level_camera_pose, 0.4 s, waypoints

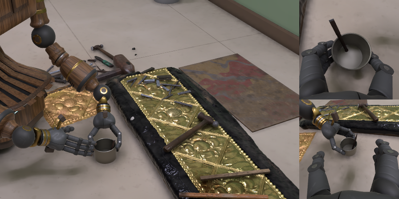R -260 986 1256, 71 45 54, 61 1 -79, 126, tips 0 -76 144, 23 74 146, 0 74 146, -23 74 146. L -176 1093 1335, 10 62 -78, -99 0 -13, 83, tips 0 55 145, 23 -45 147, 0 -45 147, -23 -43 147. Camera 1136, 0 54 84, 100 0 0
R435747564571545554561501421126t500500500i500500500m500500500r500500500 L456773584510562422401500487083t500500500i500500500m500500500r500500500

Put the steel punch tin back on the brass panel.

R435747564571546554561500421126 L456771584510561422401500487068t500486500i500510499m500510499r500507499
